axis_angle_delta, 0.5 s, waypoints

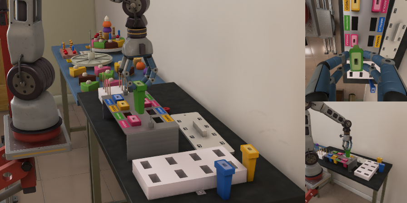R 603 -164 244, 0 -1 -100, 100 7 0, 28, tips 18 -22 146, 18 23 146, -18 23 146, -18 -22 147. Camera 223 -1509 698, 28 89 -35, 95 -31 -1

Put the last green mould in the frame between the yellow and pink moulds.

position: -1.0 10.1 -2.6; rotation: 0.12 -0.05 -0.99 4.0; gripper: 1.3; thumb: 0.0 1.3 -0.5; index: 0.0 -1.8 -0.7; middle: 0.0 -1.8 -0.6; ring: 0.0 1.9 -0.7
